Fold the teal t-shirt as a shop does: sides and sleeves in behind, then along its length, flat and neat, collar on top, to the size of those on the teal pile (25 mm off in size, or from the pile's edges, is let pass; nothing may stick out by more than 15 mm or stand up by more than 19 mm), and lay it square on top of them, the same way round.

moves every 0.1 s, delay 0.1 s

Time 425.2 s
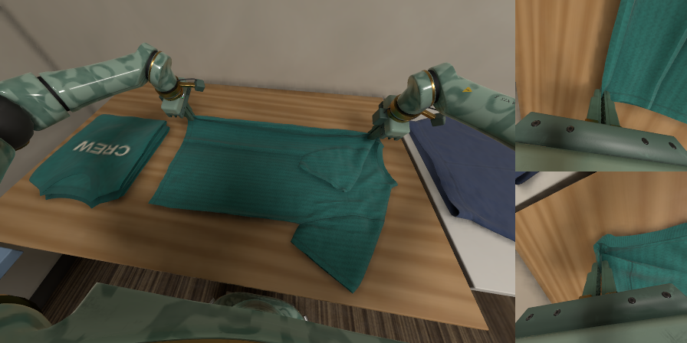C554 R595604359505594533485533407005e615546272 L440604384506594533485534407003e397544304 E509554

R503509516501500500500 L502509516
R502508514 L502507514
R502506511 L502506512
R501504509 L502504509
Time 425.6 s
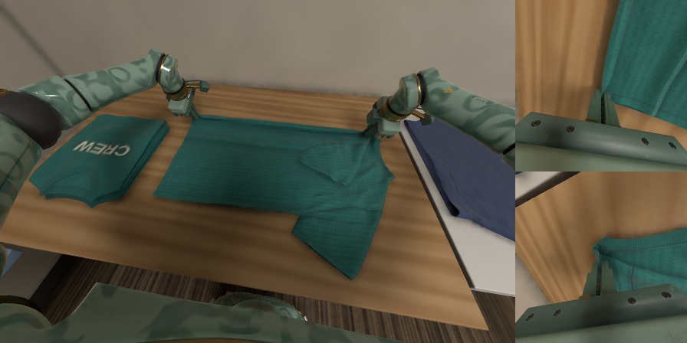C554 R596608366505594534485534407005e609549277 L441608391506594534485534407003e404547308 E509554

R501502506 L501502506
R500501503 L500501503
hold
hold
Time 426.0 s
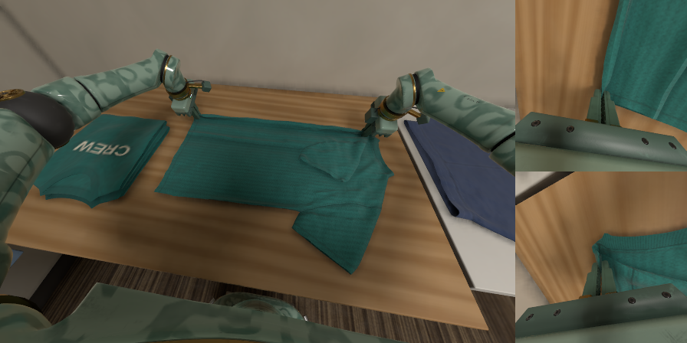C554 R596609369505594534485534407005e606550279 L441609393506594534485534407003e408548309 E509554

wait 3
R501499500500500500509 L500499500500500500510
R501499500500500500510 L500499500500500500507
R500499501500500500505 L500499500
R500499501500500500506 L500499501501499501510
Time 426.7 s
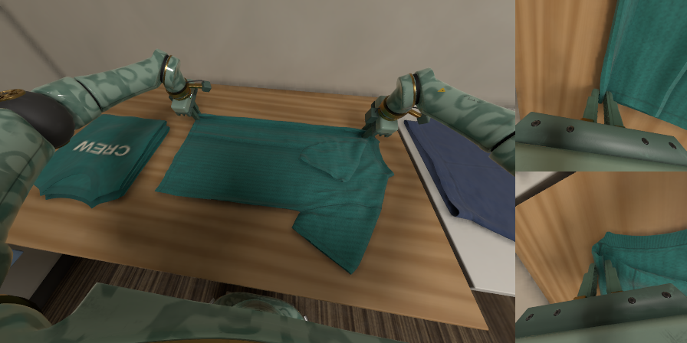C554 R596609369505594534485534407015e606550279 L441609393506594534485534407010e408548309 E509554

R500498502 L500498502
R501497502501500500517 L500497502501500500508
R501497504502500499500 L501497504
R501496505503500499519 L501496505503500500505
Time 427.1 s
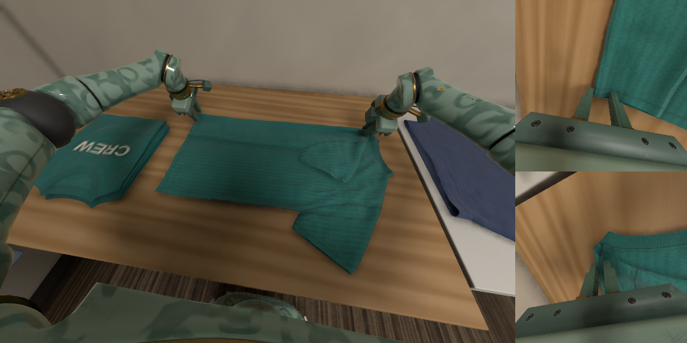C554 R596609370505594534485535407015e605549280 L441609394505594535486535408028e408547310 E509554

R501494507504500499500 L502494507504500500500
R501492508505500500506 L501492508504500499506
R501491508505500500500 L501491507504500499500
R501490505504501499500 L501490505505500499500
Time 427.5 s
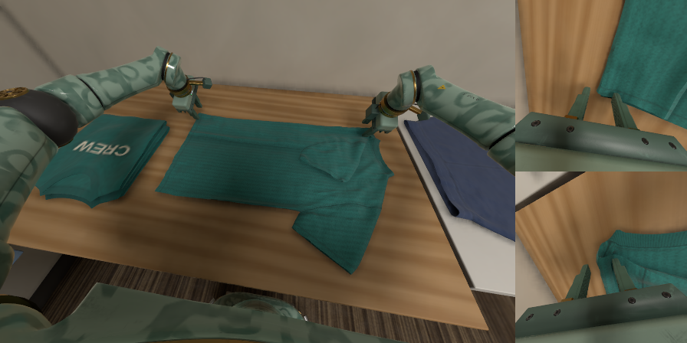C554 R597607373506592539486540409040e605549280 L442607397506592539486539409039e409547310 E509554

R500486502 L500486502
R500483499501500500500 L499482499501500500503
R501479496e506486497 L498478497
R501476495500500500503 L498476495
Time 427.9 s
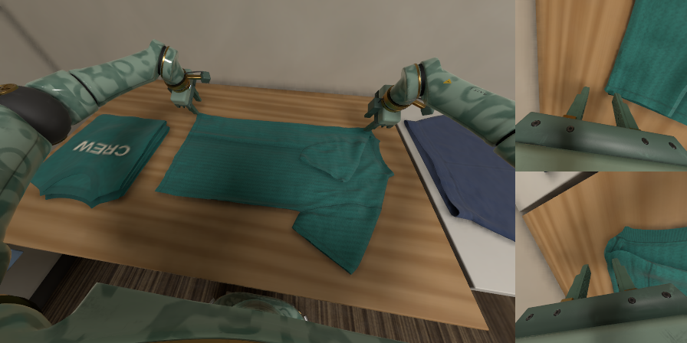C554 R597601374507590543486543411040e606547280 L442601399506590543486543411042e408545310 E509554

R500474494 L498475494
R499478492 L498479493
R499484491499500500500 L497484492499500500500
R498489488497500500500 L497488489497500500500
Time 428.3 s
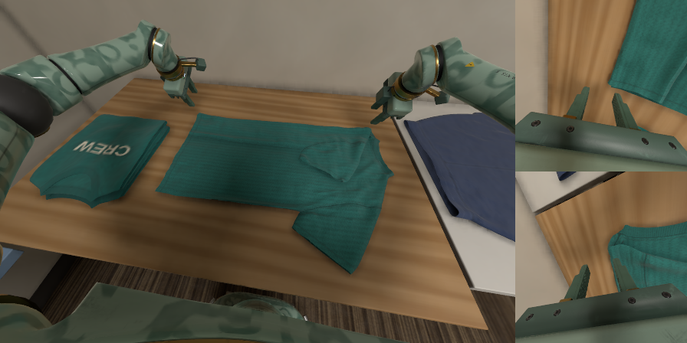C554 R597592372507590543486544411043e609541278 L441592397506590543486543411042e404540309 E509554

R495491483495500501500 L497491485496500501500
R492492477495500501500 L497492482496500501500
R488492472495500501500 L497493477496500501500
R486492468495500501500 L496493474496500500500
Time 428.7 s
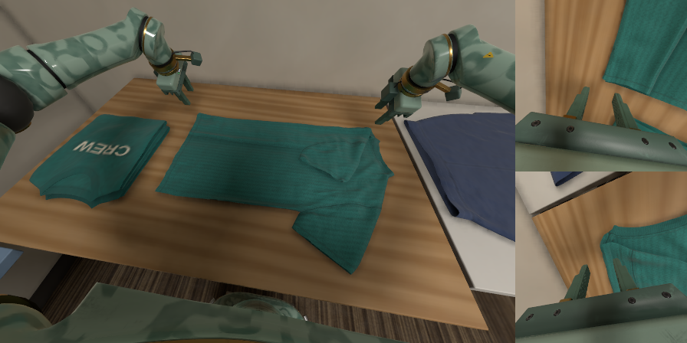C554 R595588365506592538485538409043e612538275 L440588391505592539486539409042e401537307 E509554

R484493463494499501500 L496493471495500500500
R483494460494499501500 L496494469495500501500
R482495458495500501500 L497495468495500501500
R480496457495500501500 L497495467495500501500
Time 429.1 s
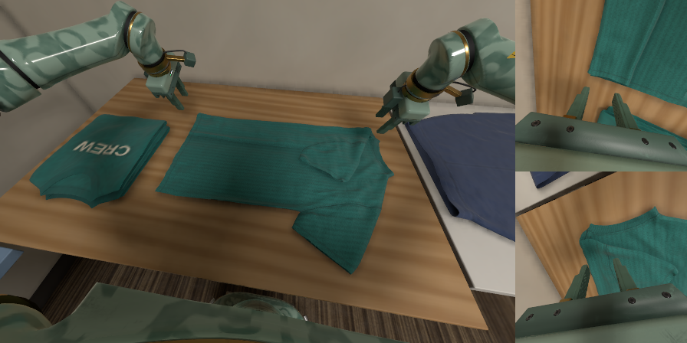C554 R588585350505595531485531406043e618536269 L438585379505594533486533407042e393535302 E509554

R480496457494500501500 L496496466496500501500
R480496456494500501500 L496496466496501500500
R480497457494500501500 L496497466495500500500
R481498459494500501500 L496498467495500501500
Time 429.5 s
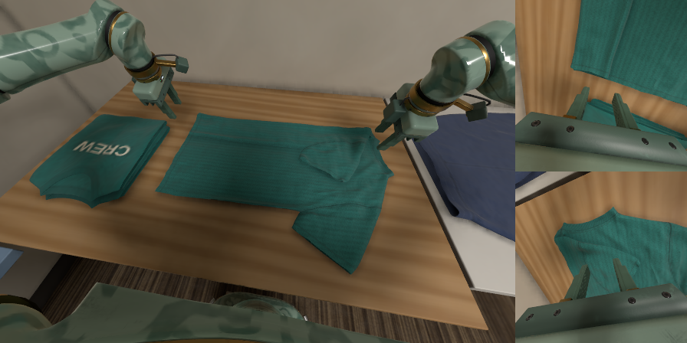C554 R580583332504597524485525404043e623534263 L437583365504596528485528405042e386533296 E509554

R483498462494500501500 L497499470495500501500
R484499464494500501500e503495495 L497499471495500501500
R485500468494500501500 L497499474495500500500
R486500470495500501500 L497500476495500500500
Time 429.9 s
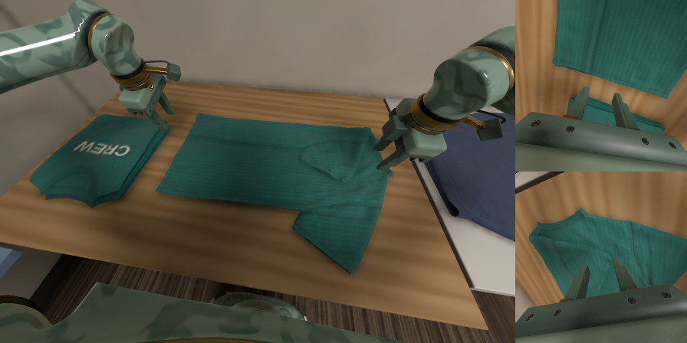C554 R572582316503599517484517403043e625533260 L435583352502598521485522404042e381532291 E509554

R487501472495500501500 L497501477496500501500
R488502473495500501500 L497502477496500501500
R489503474495500501500 L497504478496500500500
R489504474495500501500 L497505478496500500500
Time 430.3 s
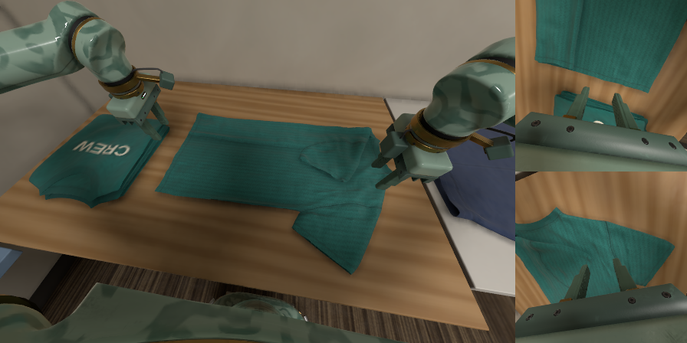C554 R566583304502600510484510402043e625532259 L434583342502599515485516402042e377532287 E509554

R489506474495499501500 L497505478496500501500
R489507475495499501500 L497506478496500501500
R489507476495500500500 L497507479496500501500
R489507476495500500500 L497508480496500500500
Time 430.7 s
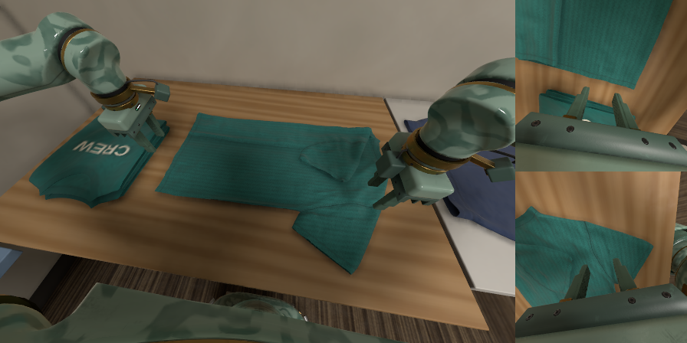C554 R562585293500600503484503401043e625534259 L432585333501599510485510402042e374533283 E509554

R489508476495500501500 L497509480496500500500
R490509478496500501500 L497509480497500501500
R492509480496500501500 L498509482497500501500
R493509483496500501500 L498508485497500500500
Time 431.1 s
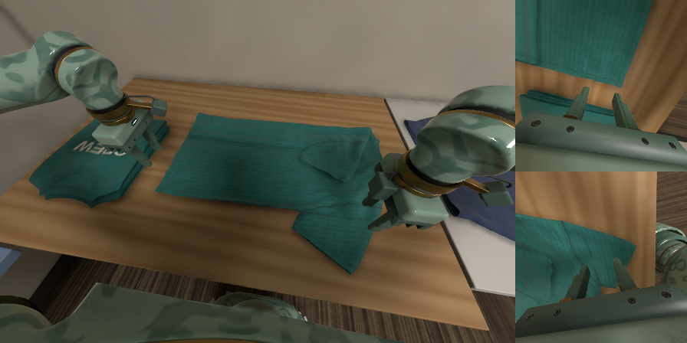C554 R557589283500600496484496401043e624537260 L431589324500600505485505401042e372535279 E509554

R494508486496500501500 L498507487497500500500
R494506488 L498506489
R496504491498500500500 L499505492498500500500
R497503494e499499502 L499503494
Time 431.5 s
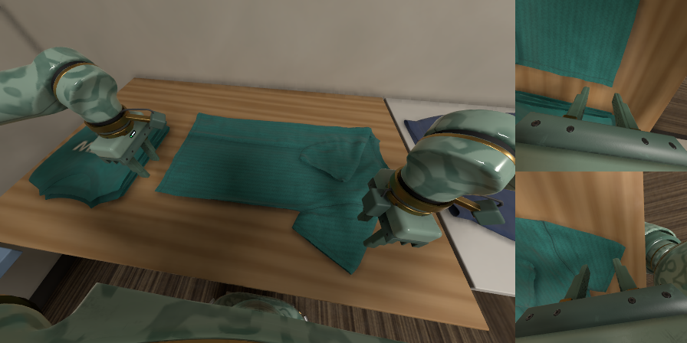C554 R554592277499600492484492402043e624540261 L430592319500600502485501401042e370536277 E509554

R499502497499500500500 L500502497
hold
R500500499
L500499500
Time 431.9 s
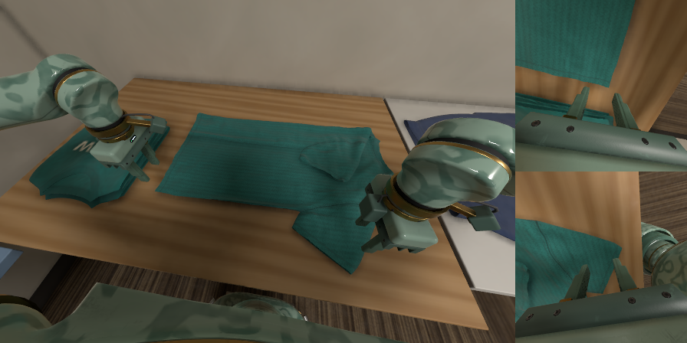C554 R553594276499599490484490402043e623540262 L430594317500600500485500401042e370536277 E509554

B499500500
B491500499
B479500499
B471500498
B474500498
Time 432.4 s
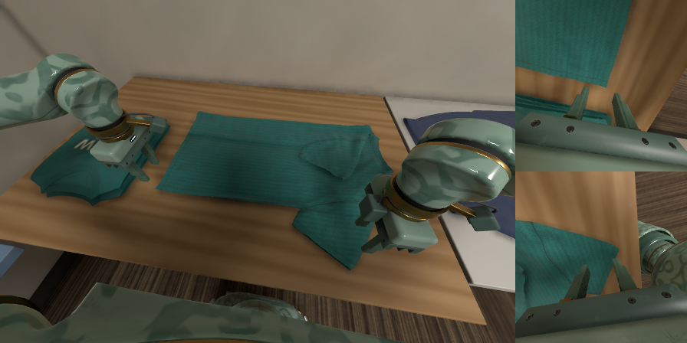C555 R553594275499599490484490402043e623540261 L430594317500600500485500401042e370536276 E509554

hold
hold
hold
hold
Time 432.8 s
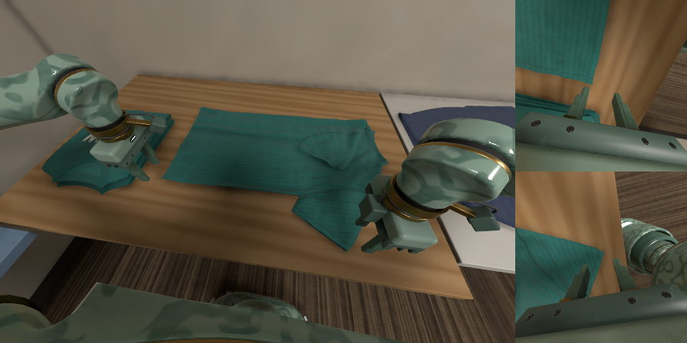C554 R553594276499600490484490402043e623540262 L430594317500600500485500401042e370536277 E509554

hold
hold
hold
hold
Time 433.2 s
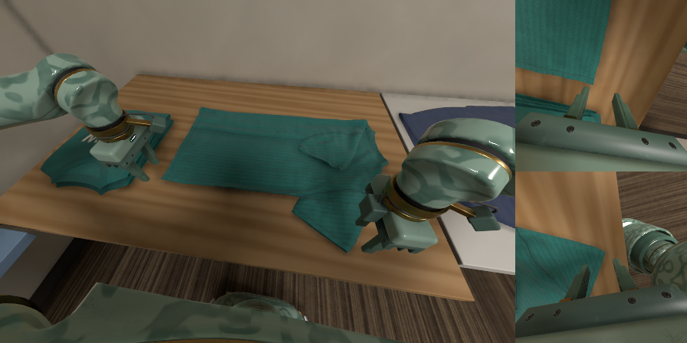C554 R553594276499600490484490402043e623540262 L430594317500600500485500401042e370536277 E509554

hold
R500502500501500500500 L500502502
R499504502 L501504506
R499507503502500500500 L502507509
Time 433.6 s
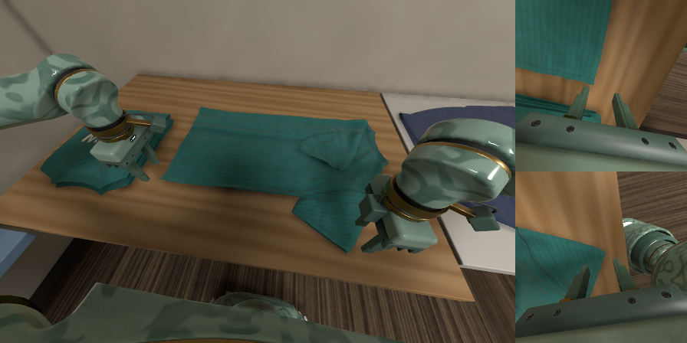C554 R553594276499600491484491402043e623540262 L430594318500600500485500401042e370536277 E509554

R499510504503500500500 L502510511
R499512505504500500500 L502512512
R499514505504500500500 L503513513
R499514504505500499500 L503514511
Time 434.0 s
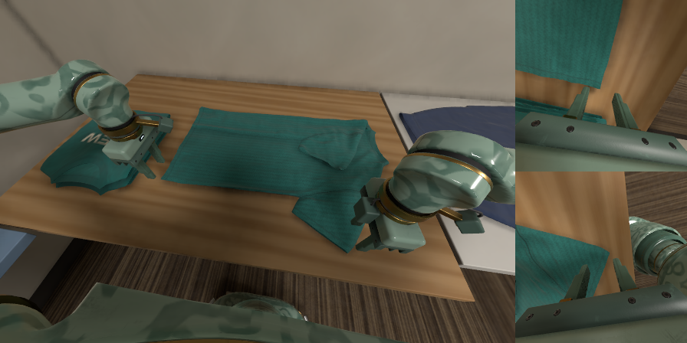C554 R553598277499600494484494401043e623542262 L431598322500600500485500401042e372537280 E509554

R499514503505499499500 L502515510
R500514502 L501515508
R500514502 L501515506
R500513501 L502514504
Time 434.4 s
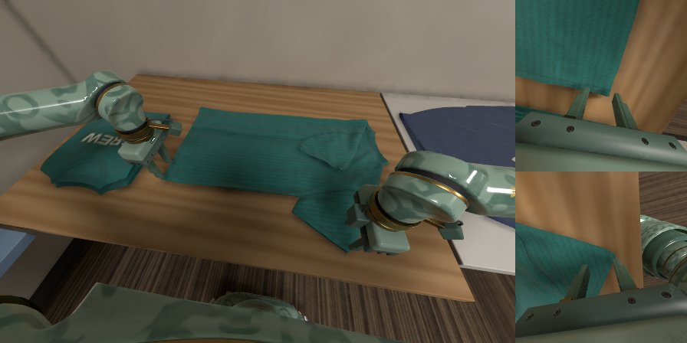C554 R553605279500600500485500401043e623545262 L432605327500600500485500401042e375540284 E509554

R500512500 L501512503
R500509500 L500509502
R500506500 L500506501
L501503500
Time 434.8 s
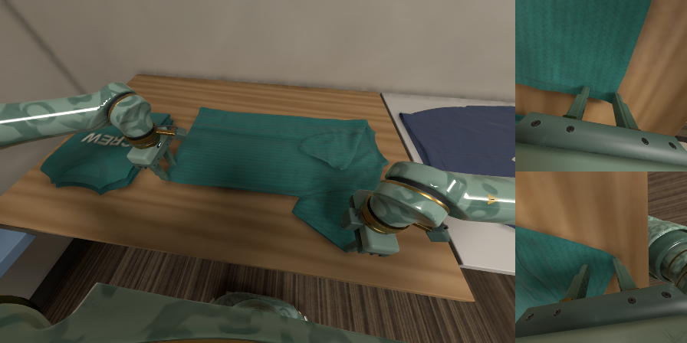C554 R553610280500600500485500401043e622548262 L432610328500600500485500401042e376542285 E509554

hold
hold
hold
R500501500 L500500500
R500502500 L500502500
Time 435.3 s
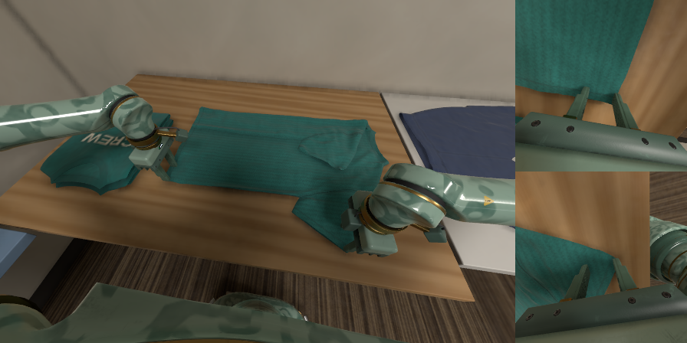C554 R553611279500600500485500401043e622549262 L433611329500600500485500401042e376542285 E509554

R500502499 L500503500
R500502499 L500503499
R500502500 L500502499
R500502500 L500502500
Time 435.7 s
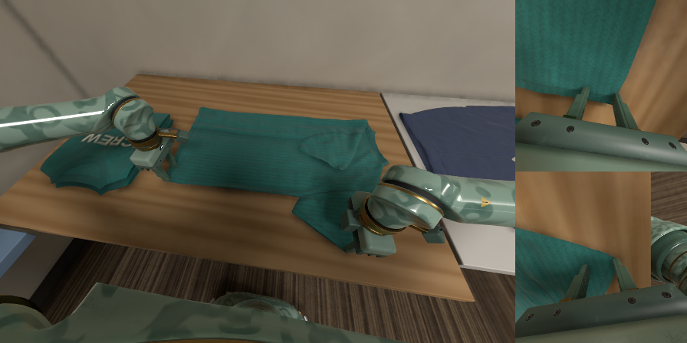C554 R553612279500600500485500401043e622549262 L433612329500600500485500401042e376543285 E509554

R500503500500500501495 L500503500500500500496
R500503500 L500503500
R500503500 L500503500500500500497
hold
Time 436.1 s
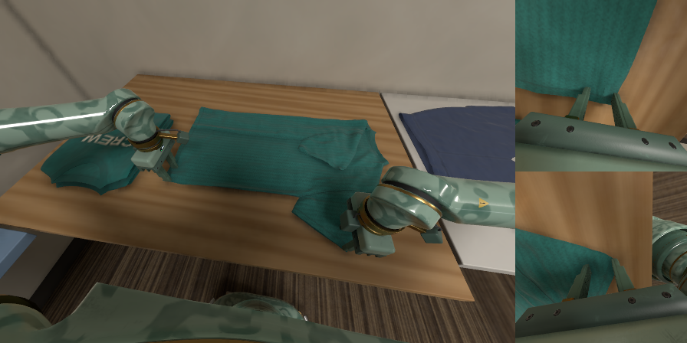C554 R553613280499600500485500401038e622550262 L433613329500600500485500401039e376543286 E509554

hold
R500502500
hold
hold
hold
L499502499
hold
hold
L500503500
hold
R500503500
hold
hold
R500502500
hold
hold
hold
R500503500
hold
hold
R500502500
hold
hold
hold
R500503500
hold
hold
R500502500
hold
hold
R500503500
hold
hold
hold
R500502500
hold
hold
R500503500
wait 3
R500502500
hold
hold
R500503500
hold
R500503500500501499494 L500502499500500500496
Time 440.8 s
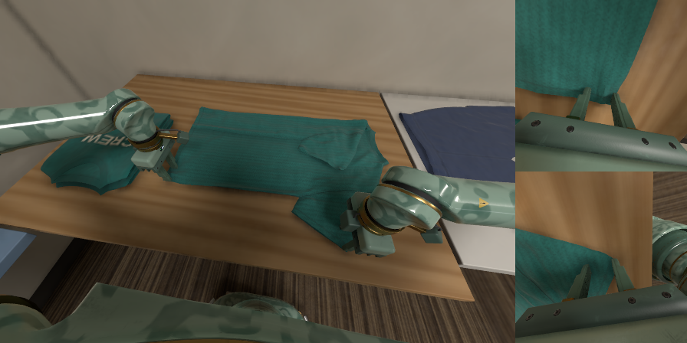C554 R553613280499600500485500401038e622550262 L433613329500600501485500401036e376543286 E509554

hold
R500502500500500500500 L499503500499500500497
R500502499500500500497
R500503500500500500500
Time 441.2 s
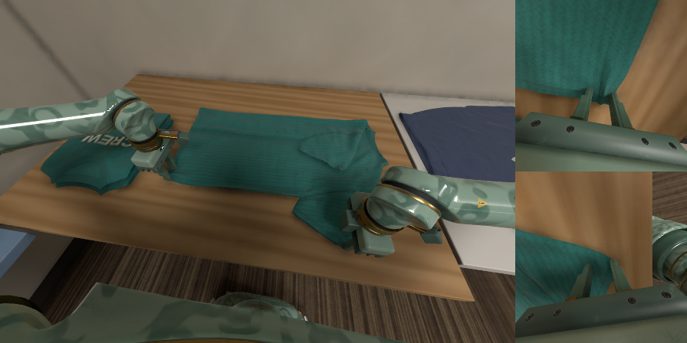C554 R553612280500600500484500401033e622550262 L433613329500600500485500401030e376543286 E509554

hold
R500502500500500500495 L500503500500500500495
hold
R500503499 L500503499500500500497
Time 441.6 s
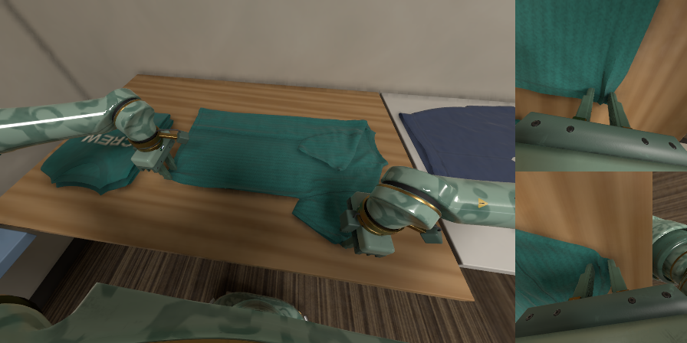C554 R553612280500600500484500401025e622550262 L433613329500600500485500401025e376543286 E509554

hold
R500503500500500500493 L499503499500500500495
hold
R500502500
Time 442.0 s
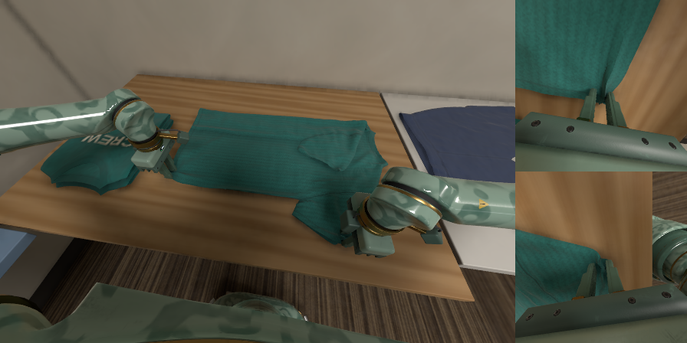C554 R553613280500600500484500401019e622550262 L433613329500600501485501401018e376543286 E509554

L500503500499500500500
R500503500499500500492 L500503500499500500492
hold
R500503500500500500497
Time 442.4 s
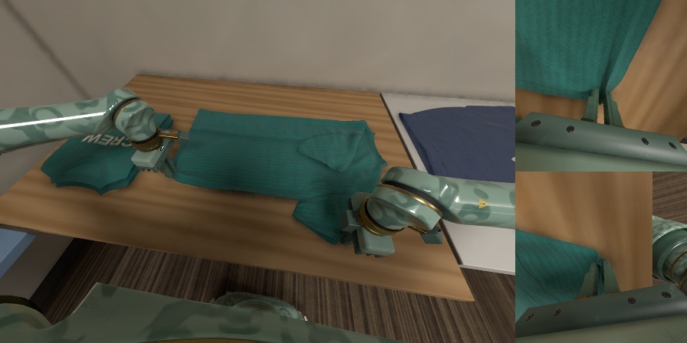C554 R553613280500600500484500401011e622550262 L433613329500600500485500401011e376543286 E509554

L499503499
R500502499500500500497 L499503499500500500496
hold
R500503499500500500497 L500503500499500500497
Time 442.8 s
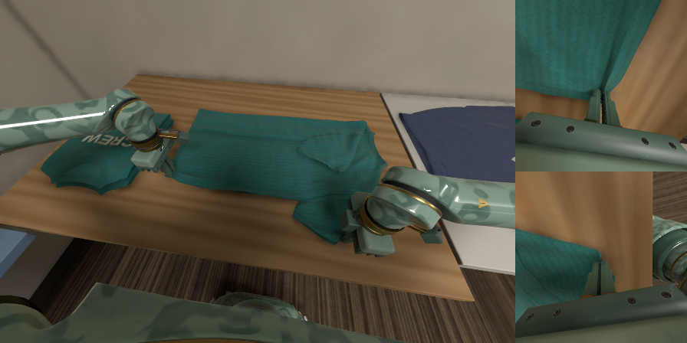C554 R553612280500600500484500401003e622550262 L433613329500600501485501401005e376543286 E509554

hold
hold
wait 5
R500500500 L500502500
R500496502 L500501500
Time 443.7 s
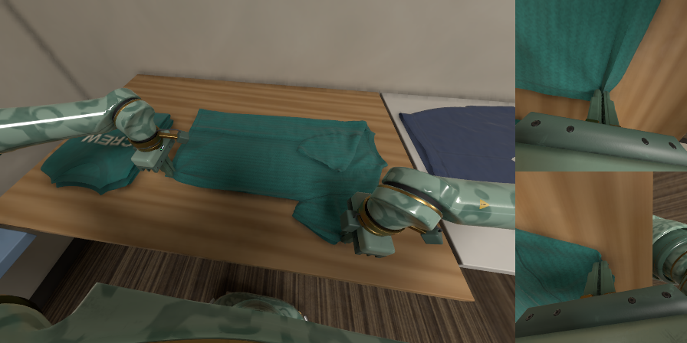C554 R553612280500600501484501401002e622550262 L433613329500600500485500401002e376543286 E509554

R500491504 L499499501
R501485504499500499500 L499496501
R501482505 L500494501
R501480506 L501493501
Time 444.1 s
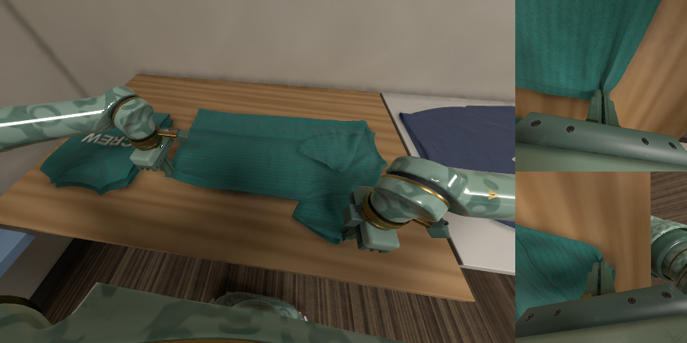C554 R553608281500600500484500401002e622548262 L432612329500600500485500401002e376543285 E509554

R501480507500499500500 L501493502
R501480506 L500493502
R501482505 L500493501
R501484505 L500494501
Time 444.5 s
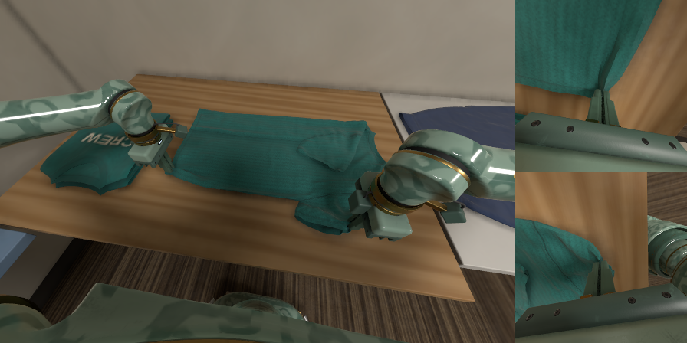C554 R554599284500600500485500401002e622543263 L433609330500600500485500401002e376542286 E509554

R501488504 L500495501
R500492503
R500496501
R500498500
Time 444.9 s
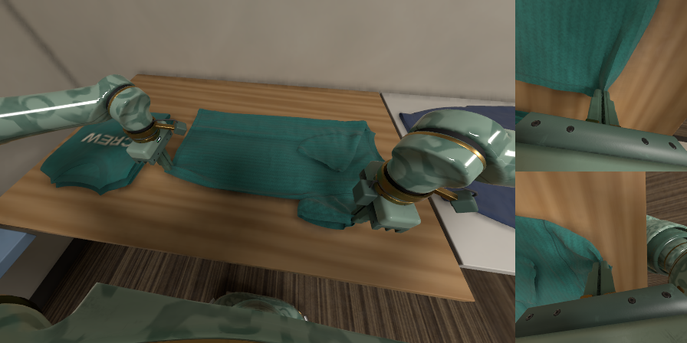C554 R554595286500600500485500401002e622541264 L433607330500600500485500401002e376541286 E509554

L500499499
hold
hold
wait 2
R500497501 L500499500
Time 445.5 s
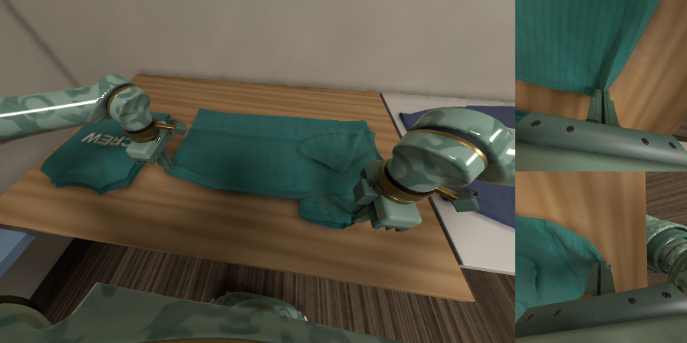C554 R554594286500600500485500401002e622540264 L433607330500600500485500401002e376541286 E509554

R501493503 L500498501
R501489506 L500496502499500500500
R501487508 L500495502
R501485510 L500494502498501500500
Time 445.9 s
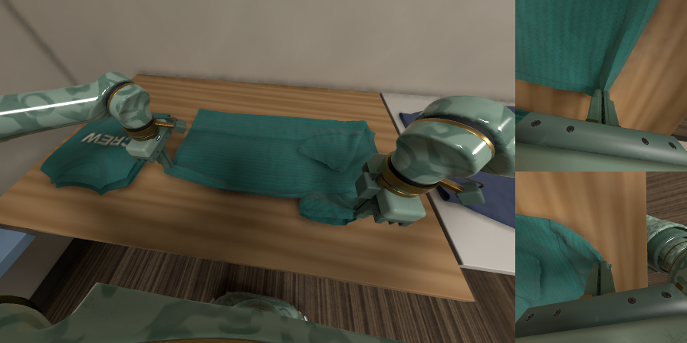C554 R554591288500600500485500401002e622539264 L433606331500600499485499401002e377541286 E509554

R502483512 L500494503498501500500
R502481516 L501493504497500500500
R502480518 L501493505497500500500
R502482520 L501493506497500501500
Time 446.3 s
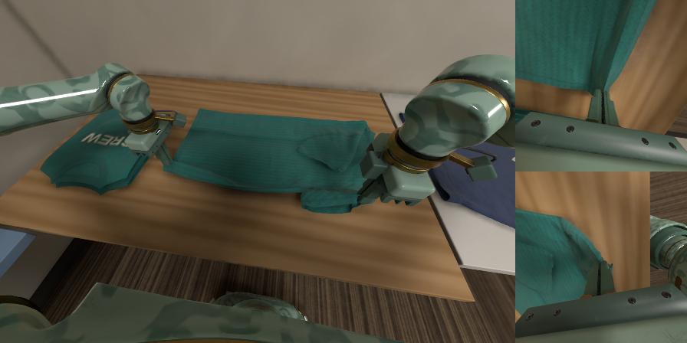C554 R555584294500600499485499401002e621535265 L433604333500600495484495401002e378540288 E509554

R503484522 L500494506497500501500
R504486524 L500495506496500501500
R503488525 L500496507496500501500
R503490526 L501496508496500500500
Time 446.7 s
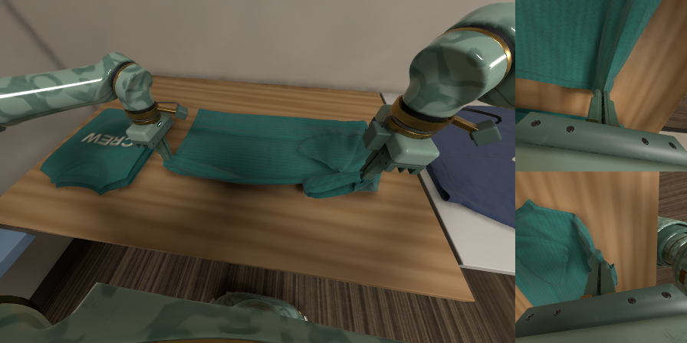C554 R556577304500600499485499401002e619531268 L433601335499599490485490402002e381538291 E509554

R503490527 L501495508496500500500
R504491528 L501496507496500501500
R504494529 L501497507496500501500
R504497529 L501498507495500501500
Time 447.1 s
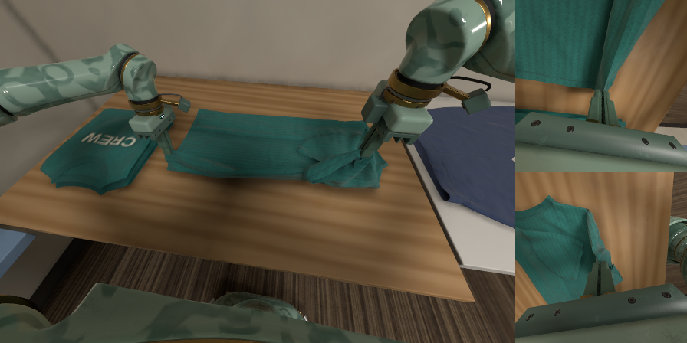C554 R558573316500600499485499401002e615527272 L433600339498599484485484402002e384537295 E509554

R504499528 L501499507495500500500
R504502528 L502500506495500500500
R504505528 L501501506496500501500
R504508529 L501502506495500501500
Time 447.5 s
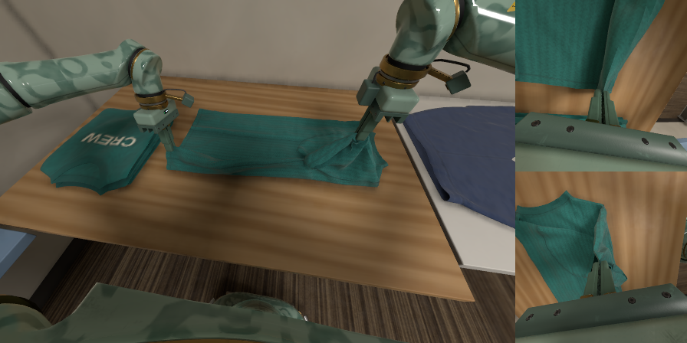C554 R560574328500600499485499401002e610526276 L434600342497597477485477404002e389537299 E509554

R503511528 L501503506495500501500
R503513527 L501503506495500501500
R504514525 L501503505495500501500
R504515523 L501503504496500501500
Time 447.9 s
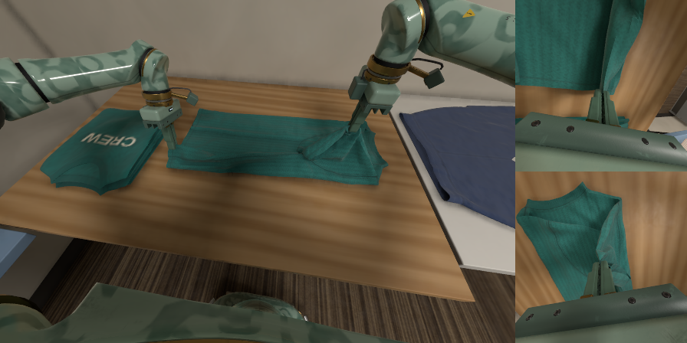C554 R562579340500600499485499401002e604528282 L434601345496595469485469406002e394537303 E509554

R503516520 L501504504496500501500
R502519518 L500504503496500500500
R502521517 L500505503497500500500
R502523516 L500505503497500501500
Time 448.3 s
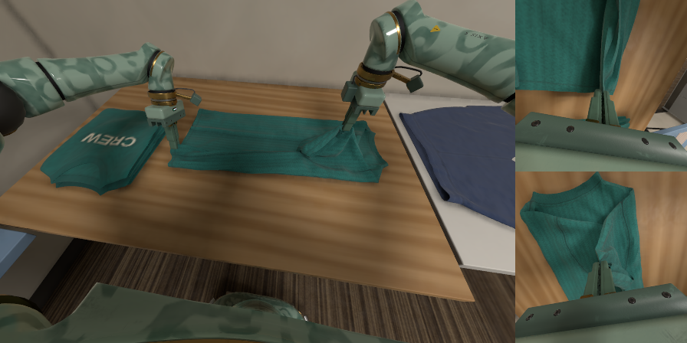C554 R563586349500600499485499401002e598532286 L435603346495593464486463408002e399537306 E509554

R502523514 L501505502497500501500
R502523512 L501505502497500500500
R501521509 L500504501498500500500
R500518507 L500503500498500501500
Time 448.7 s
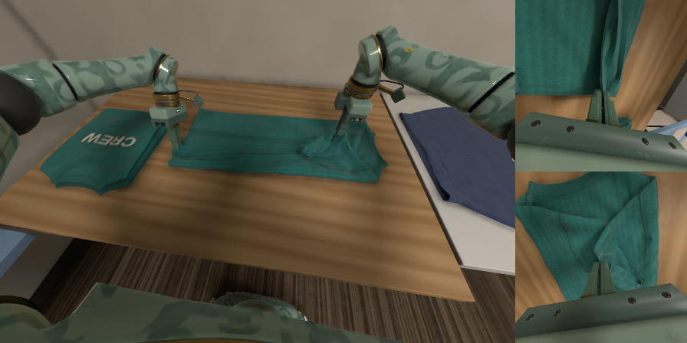C554 R564597355500600499485499401002e593537289 L435606348494591460486459410002e403538308 E509554

R501515505 L500503500
R501511504 L500502500499500500500
R500509502 L500501500499500500500
hold
